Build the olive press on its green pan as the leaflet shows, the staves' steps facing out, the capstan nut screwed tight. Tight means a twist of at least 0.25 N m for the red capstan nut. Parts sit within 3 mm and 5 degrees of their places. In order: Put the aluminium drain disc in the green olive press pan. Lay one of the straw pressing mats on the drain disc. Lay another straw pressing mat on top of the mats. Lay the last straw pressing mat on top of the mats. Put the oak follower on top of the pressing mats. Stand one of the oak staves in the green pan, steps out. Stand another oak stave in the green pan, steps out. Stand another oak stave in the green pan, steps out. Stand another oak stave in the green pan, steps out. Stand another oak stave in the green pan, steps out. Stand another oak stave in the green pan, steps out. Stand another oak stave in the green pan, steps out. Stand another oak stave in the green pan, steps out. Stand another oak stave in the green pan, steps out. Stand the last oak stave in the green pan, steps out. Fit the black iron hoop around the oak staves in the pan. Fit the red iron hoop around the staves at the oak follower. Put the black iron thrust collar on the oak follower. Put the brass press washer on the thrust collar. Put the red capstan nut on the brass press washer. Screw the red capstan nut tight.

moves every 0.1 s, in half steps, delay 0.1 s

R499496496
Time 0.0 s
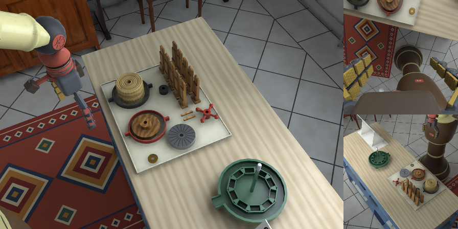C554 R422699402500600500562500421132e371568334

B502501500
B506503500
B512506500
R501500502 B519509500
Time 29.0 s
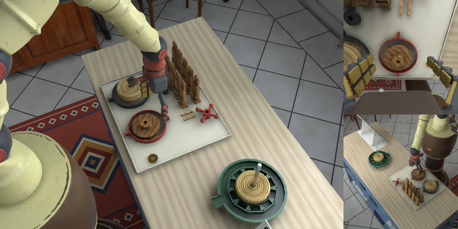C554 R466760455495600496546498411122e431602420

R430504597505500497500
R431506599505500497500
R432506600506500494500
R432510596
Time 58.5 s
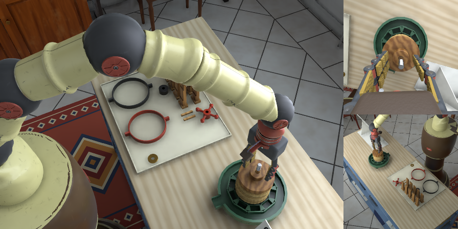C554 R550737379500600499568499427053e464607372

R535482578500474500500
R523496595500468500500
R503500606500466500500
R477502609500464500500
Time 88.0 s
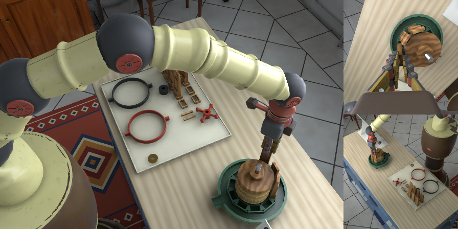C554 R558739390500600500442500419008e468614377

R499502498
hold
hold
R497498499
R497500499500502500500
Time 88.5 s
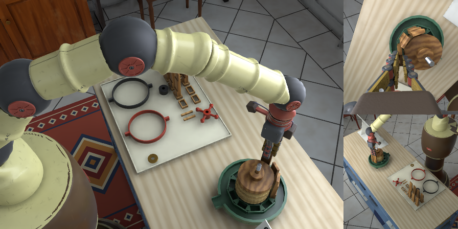C554 R558740389500600500442500419008e469615377

Re518508495
R497498499
hold
hold
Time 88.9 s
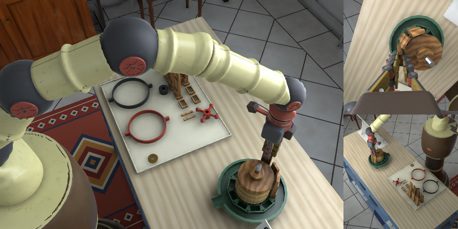C554 R558741389500600500441500419008e469614377

R496500501
R496508501
R496514501
R497518499500500500514
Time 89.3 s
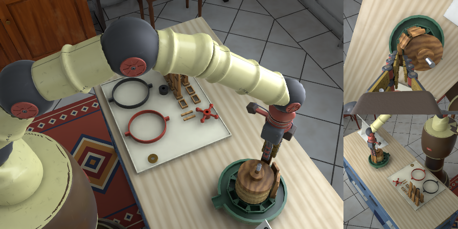C554 R558743389500600500441500419008e470615377

R497518499
R497516499
R496508501
hold
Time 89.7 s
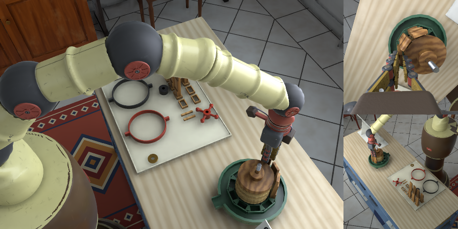C554 R558746389500600500441500419010e471617377

R496498501
hold
hold
hold
R497480499
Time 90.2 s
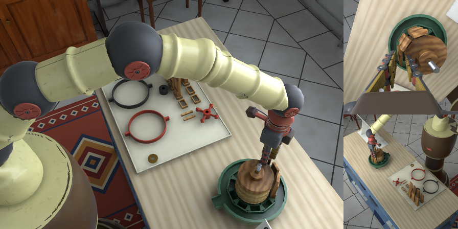C554 R558746389500600500441500419022e471617377

R495462503
R484452520
R467460541500504500500
R451470567498508501500
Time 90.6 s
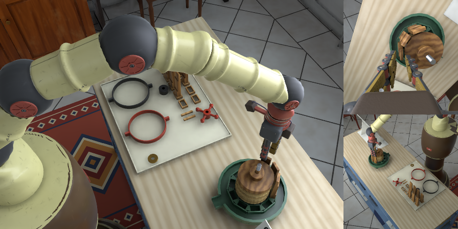C554 R555739393500600500440500420022e467612379

R440482583498512501500
R434490592500514500500
R434496592500516500500
R433498590500516500500
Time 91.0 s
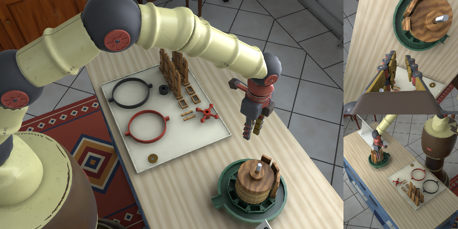C554 R543737411500600499433500426022e460606388

R433502590501516502500
R432502593501516502500
R432502593500514500500
R432502593502514499500
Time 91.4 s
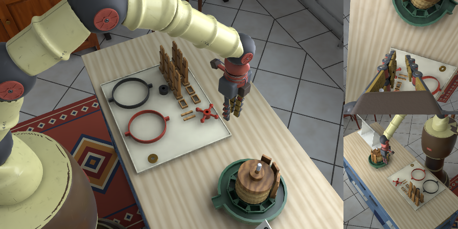C554 R528738432500600499424500435022e453603398

R431502592503516501500
R433500590501516502500
R433502590500514500500
R434504592500514500500
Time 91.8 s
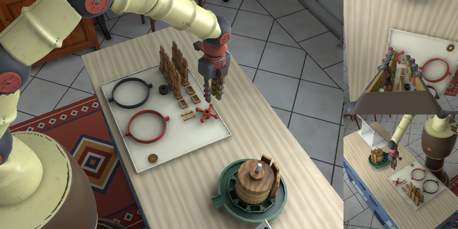C554 R514738451501600499418500443022e446602408

R434504592501516502500
R434502592503516501500
R431504592503516501500
R431504592500516500500
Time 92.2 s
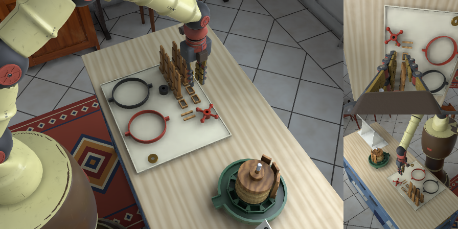C554 R501739470500600499412500453022e440603417

R435506589500514500500
R443510581502510499500
R452518565503508501500
R469522540
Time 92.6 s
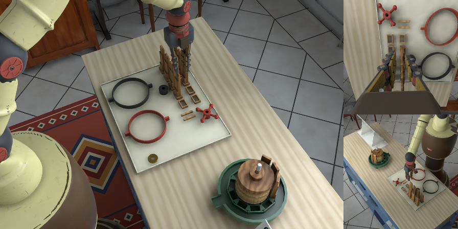C554 R491742484501600499409500460022e435607427

R485522517
R495514503
hold
hold
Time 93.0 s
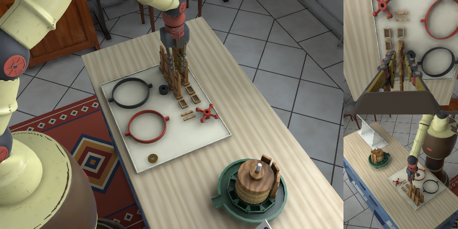C554 R490745487500600500408500460022e435609428

hold
R497510499
R498522501
R499534503500502500500
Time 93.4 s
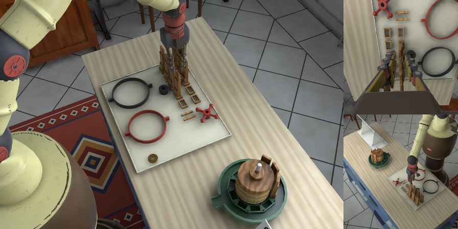C554 R490748487500600500408500460022e436610429

R501534504500502500478
R498530501
R498518501
hold
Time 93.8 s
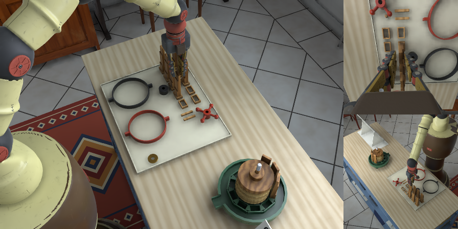C554 R490754487500600500408500461012e437614431

hold
hold
hold
R498500501
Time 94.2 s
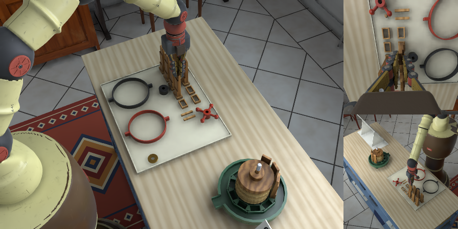C554 R490754487500600500408500461008e437614431

Re506494501
hold
hold
hold
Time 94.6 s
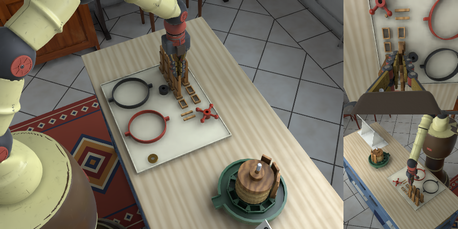C554 R490754487500600500408500461008e438614431

hold
hold
R497500499
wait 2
R497484499
R499468496
R506450477499496498500
R514446450500490500500
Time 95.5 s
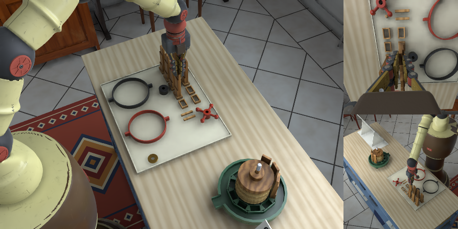C554 R490750487500600500408500461008e437610429

R525442418500480500500
R534446396498470501500
R538452384498462501500
R539456378498458501500
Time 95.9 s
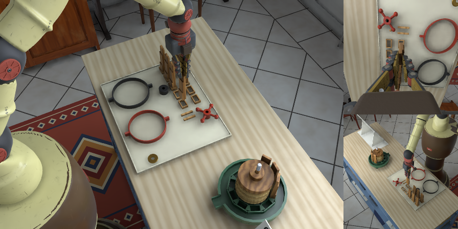C554 R497739469500600500416501446008e437599415

R539458378497458499500
R539458378497460499500
R539460378497458499500
R539460378498458501500
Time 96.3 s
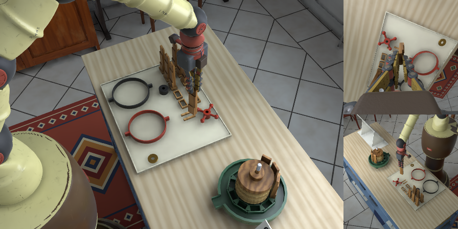C554 R505730443500600501435501424008e438591400

R540460377497458499500
R540458377497458499500
R540458377497458499500
R543458377497460499500
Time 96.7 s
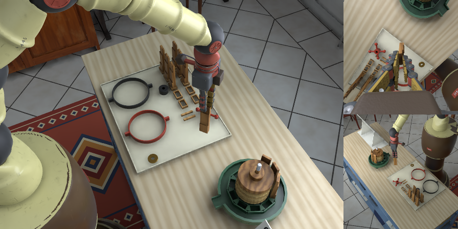C554 R514722417500600501461501408008e438586386

R544460379497460499500
R548458381498458501500
R554458382498458501500
R559458384497458499500
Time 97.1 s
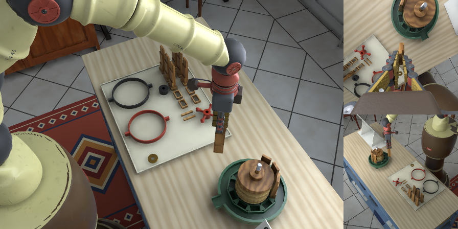C554 R525713389499600501493501400008e440584375

R567460391499458498500
R576460401499460498500
R584468425499462498500
R587484447497466499500
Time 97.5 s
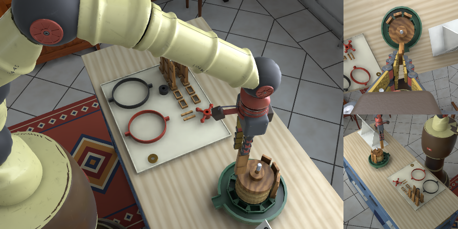C554 R539706370499600501519501402008e447588366

R579516467497470499500
R565548478499470498500
R544586487499468498500
R526606492499466496500
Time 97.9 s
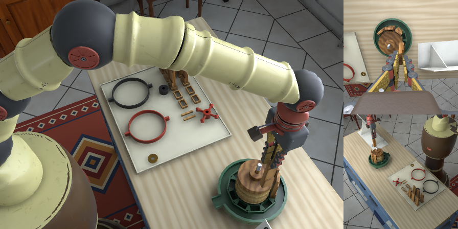C554 R556715363498600500543501410008e460600364

R509606496501470497500
R500588500501478497500
R497566502501486497500
R495550503
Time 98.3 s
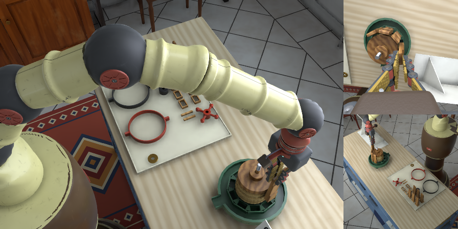C554 R558732362499600500557500418008e467609364

R495538503499498498500
R497528502
R496516501
R497504499
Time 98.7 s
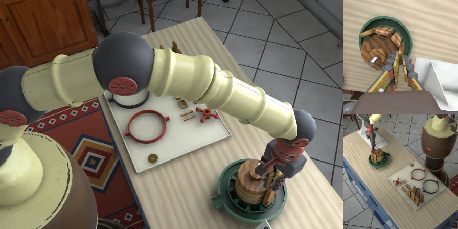C554 R557740363500600499559500419008e469613364

hold
hold
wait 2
R496502501
R494508502
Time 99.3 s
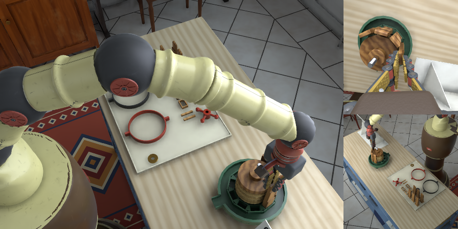C554 R557741363500600499559500419008e469613364

R494516502
R497518502501498497514
R496520501
R496516501500500500500
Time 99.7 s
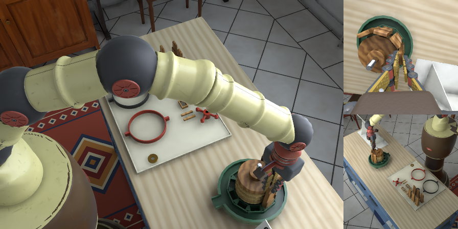C554 R557744363501600500559499419008e470614364

R496508501
R498500501
hold
hold
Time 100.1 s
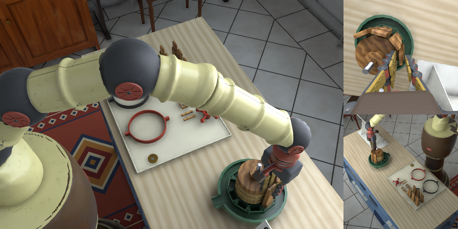C554 R557746363500600500559499419022e470615364

hold
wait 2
R496478501
R496454501
R494422509500494500500
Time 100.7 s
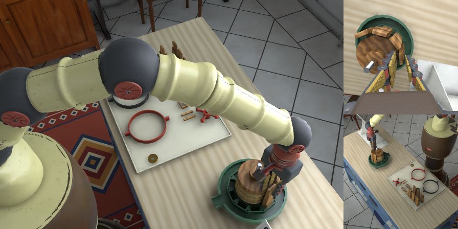C554 R557741363501600500559499419022e469613364

R486406519500488500500
R480400542500482500500
R470412563500476500500
R461438589500472500500
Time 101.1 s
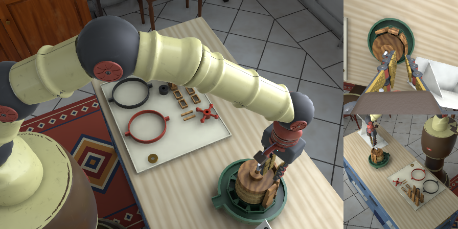C554 R554724371501600500568499427022e461602368

R455464602499470503500
R451488607499470503500
R453504606501470502500
R451512607501470502500
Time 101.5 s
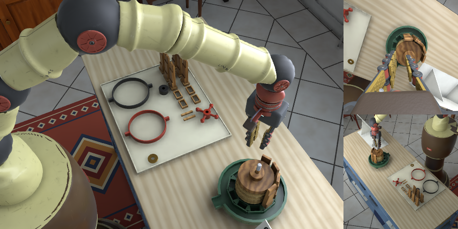C554 R545720392501600499582499443022e454597378

R451516607501472502500
R452516609500472500500
R451516607502470499500
R450518608502470499500
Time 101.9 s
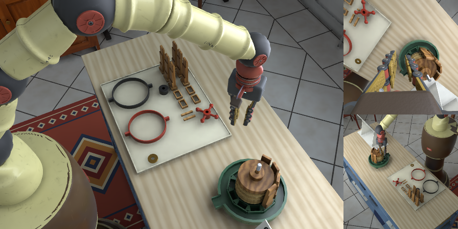C554 R534724417501600499593499464022e451597388

R450518605501472502500
R451518607501472502500
R454518608503470501500
R451518607502470499500
